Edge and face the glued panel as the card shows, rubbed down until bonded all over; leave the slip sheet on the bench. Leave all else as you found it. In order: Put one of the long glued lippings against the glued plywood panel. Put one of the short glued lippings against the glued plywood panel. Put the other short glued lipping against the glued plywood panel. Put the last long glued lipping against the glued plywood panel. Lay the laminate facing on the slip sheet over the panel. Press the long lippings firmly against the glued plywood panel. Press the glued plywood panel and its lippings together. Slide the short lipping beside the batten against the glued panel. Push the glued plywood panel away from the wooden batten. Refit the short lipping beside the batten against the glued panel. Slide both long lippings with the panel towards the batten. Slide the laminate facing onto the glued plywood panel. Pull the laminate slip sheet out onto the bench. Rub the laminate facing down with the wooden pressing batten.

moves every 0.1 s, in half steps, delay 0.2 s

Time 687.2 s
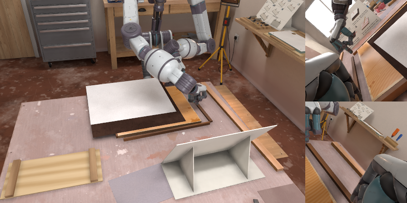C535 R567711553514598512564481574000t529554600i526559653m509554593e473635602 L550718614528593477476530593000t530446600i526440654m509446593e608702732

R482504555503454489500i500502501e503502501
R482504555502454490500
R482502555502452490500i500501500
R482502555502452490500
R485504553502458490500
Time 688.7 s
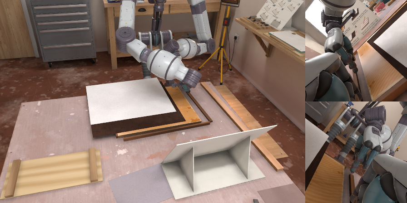C535 R558717591518595524495476597000t529554600i526559653m509554593e463642605 L550718614528593477476529593000t530446600i526440654m509446593e608702732

R500506513
Re499496498
hold
R499498498i499502501
hold
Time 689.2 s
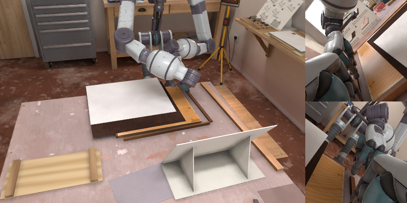C535 R558718593518595524495476597000t529553600i526559653m509554593e461643605 L550718614528593477476530593000t530446600i526440654m509446593e608702732

Ri500501500 L500502500
R500504500 L500504500
R500508500 L502508499
R503512501 L501514497498500501500
R503512501500498500500i499502501 L501518497
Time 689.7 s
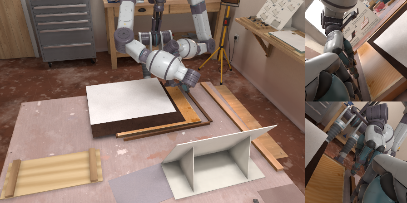C535 R558719593518595524495476597000t529553600i526559653m509554593e461643606 L550719614528593477476529593000t530446600i526440654m509446593e608702732

R504514503 L501518497498500501500
R503516501i500501500 L503516496
R503514501 L501514497499502503500
R503508501 L501510497
Ri500502501 L502506499498500501500
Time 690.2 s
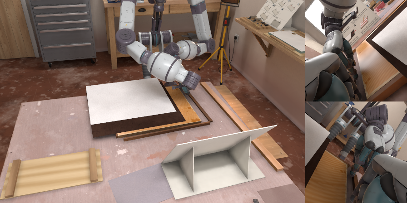C535 R558723594518595525495476597000t529554600i526559653m509554593e464645607 L550723613526593476476530592000t530446600i526440654m509446593e609702734

R500502500i499502501 L500502500e505498497
Ri499501500
hold
hold
R500502500i500499500 L500502500
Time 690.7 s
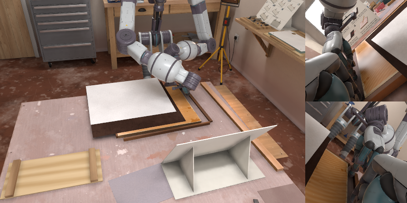C535 R559723594518595525495476597000t529554600i526560653m509554593e464645607 L550724613526593475476531592000t530446600i526440654m509446593e610702734

R500504500i500500501 L501504502
R500504500 L501504502
R500504500 L502504499
R501504502i500499500 L502504499
R501506502 L503506501
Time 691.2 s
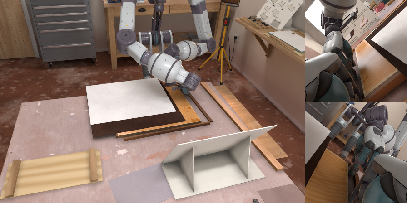C535 R559724594518595525495476597000t529554600i526560654m509554593e464646607 L551724613526593475476531592000t530446600i526440654m509446593e610702734

R502508499 L503508501
R502510499
Ri500499500
hold
hold
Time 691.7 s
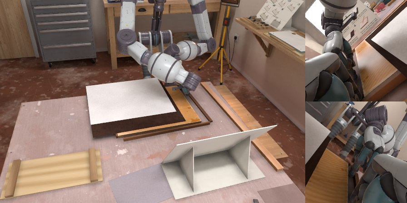C535 R559724594518595525495476597000t529554600i526560654m509554593e465646607 L550725613526593475476531592000t530446600i526440654m509446593e610702734

R504508500 L506508499
R507508501 L509508500
R510508502 L510508502
R512508501 L510508502
R513508502 L513508502
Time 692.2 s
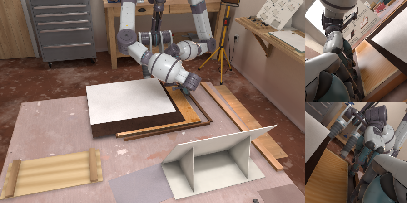C535 R559724594518595525495476597000t529554600i526559654m509554593e465646607 L551725614526593475476531592000t530446600i526440654m509446593e611702735

R514508501 L513508502
R517508502 L513508502
R519506501 L514508501
R522506502 L517508502i500502499
R524506503 L520508503
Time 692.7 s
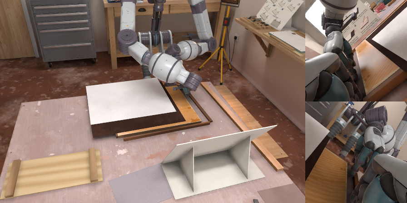C535 R560724594517595525495476597000t529554600i526559653m509554593e466646607 L552725614525593474477532592000t530446600i526440654m509446593e612701736

hold
Ri499501500 Li499500500
L518506504
hold
Ri498502501
R525506505i498503501 L522508504i499501499
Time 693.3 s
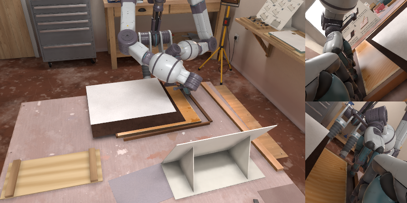C535 R560724594517595525495476597000t529553600i526559653m509554593e467646607 L552725614525593474477531592000t530446600i526440654m509446593e612701736

R530506505i498502500 L525508505
R531506504 L528506506i499502499
R534506504i499501500 L530506505i499500500
R536506504i499502500 L531506506
R537506505i499501500e516498500 L533506507
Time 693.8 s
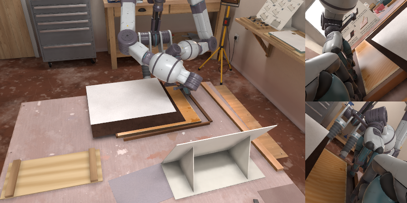C535 R560724594516595525495475597000t529554600i526559653m509554593e467646607 L552725614524593474477531592000t530446600i526440654m509446593e613701736

R539506504 L535506506i499502499
R540506503i498503502 L537506505
Ri498501501 L538506507
Ri498502501 Li499501499
Ri499501500
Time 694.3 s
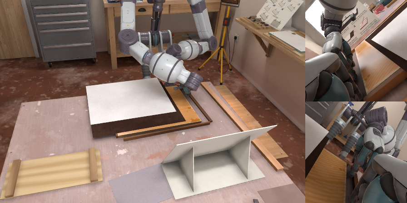C535 R560724594516596525495475597000t529554600i526557653m509554593e468645607 L552725614524594474478531592000t530446600i526440654m509446593e614700737

Ri498504501
Li498500500
hold
Ri498505501 Li498500499
R540504508 Li498502499
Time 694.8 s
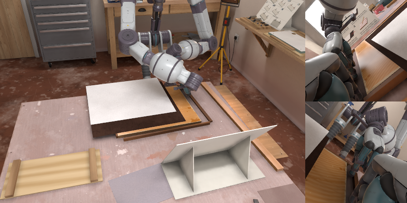C535 R560724594516596525495476597000t529553600i526557653m509554593e468645607 L552724614524594474478531592000t530446600i526439654m509446593e614700737

R543502509i497506502 L540508506
L540508508i497499500
R543502509 Li498501499
R546502510i497508502 L543508509
Li498500500
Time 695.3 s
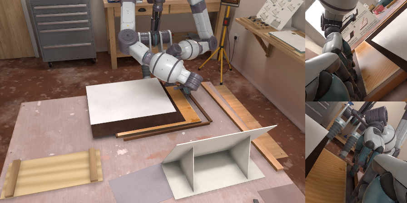C535 R560724594515596525495476597000t529553600i526556653m509554593e468645607 L552724614523594474478531592000t530445600i526438654m509446593e614700737

R546502510i496509503 L545508508i498498500
R547500511 Li498500500
R549500510i496510503 L545510508i498501499
R549500508i496512504 L548510509i499505498
R549500508 Li498501500
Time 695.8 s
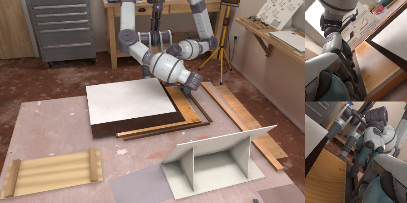C535 R560724595515596525495476597000t529554600i527555652m509554593e468645607 L552724614523594473478532592000t530445600i526439654m509446593e614700737

R550500509i495513504 Li498500500
Ri495513504 Li498501500
Ri495514504 Li499504499
Ri495513504
Ri495515504 Li499505498
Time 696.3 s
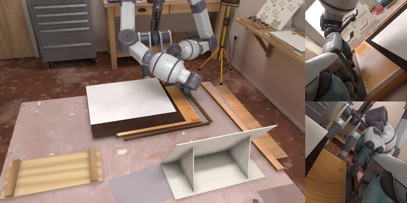C535 R560724595515596525496476597000t529554600i527555652m509554593e468645607 L552724614523594473478532592000t530445600i526440654m509446593e615700737

hold
Ri495517504
Ri494518504
R550498512i494519504 Li499503499
R550496514 L547508511
hold
Ri494520504 L549508510
R553494515 Li499502499
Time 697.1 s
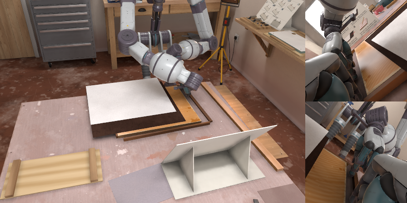C535 R560724594515596524496476597000t529553600i526556653m509554593e468645607 L552724613523594474478531592000t530446600i526442653m509446593e615700737

Ri494521505
R553492515
Ri493522505 L547506511
R552492513i494521505 Li498501500
R552490513i494520505 L549506510
R553490515
Ri493520505
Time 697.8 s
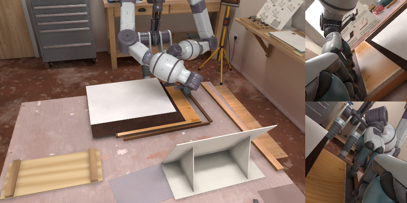C535 R560724594515596524496476597000t529554600i526557652m509554593e468645607 L552724613523594474478531592000t530446600i526441653m509446593e615700737

Ri493521505 Li499503499
hold
Li499502499
Ri493522505 Li498500500
Li498499500
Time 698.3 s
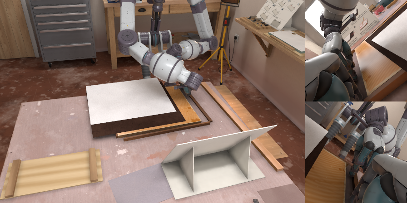C535 R560724595515596524496476597000t529554600i526556652m509554593e468645607 L552724613523594474478531592000t530446600i526442653m509446593e615700737

hold
L547504511i498499500
Ri493521505
Li498498500
R553488515 L549502510
Ri493520504
L549500510i497497501
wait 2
R522500507i499498500 L516500509i499500500e507498496
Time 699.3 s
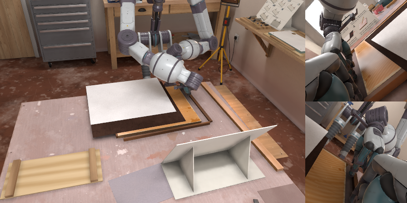C535 R565722596518595525495476597000t529554600i524571656m509554593e470645607 L557724614525593475477531592000t530446600i526440654m509446593e616699738

Ri501489498 Li500501500
Ri502487498 L488498495
L494498497
Ri501494499 Li500501500
Ri501496499
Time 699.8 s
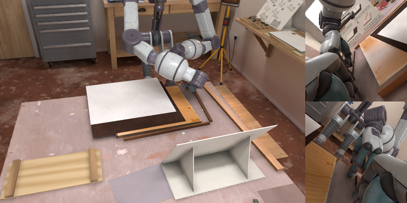C535 R567722596518595525495476597000t529554600i525565655m509554593e471646607 L558724615526593475476531592000t530445600i526440654m509446593e617699738

hold
hold
hold
hold
hold
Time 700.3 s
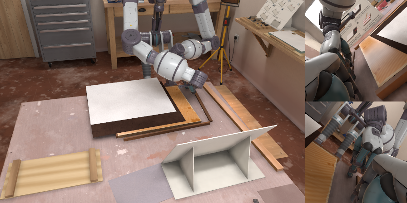C535 R567722596518595525495476597000t529554600i526561654m509554593e471646607 L559724615526593475476531592000t530446600i526440654m509446593e617699738

R503498501
R503498501 L503500501
hold
L500500500
hold
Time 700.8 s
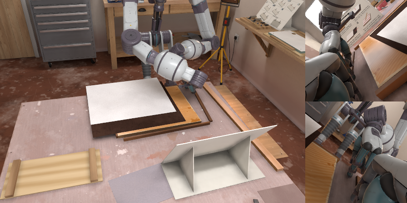C535 R568722597518595525495476597000t529554600i526561654m509554593e471646607 L559724615526593475476531592000t530446600i526440654m509446593e617699738

hold
R500498500 L500498500
R498496501 L498494501
R497492499 L497488499
R497488499 L497484499
R495482498 L497478499
R494476497 L497472499
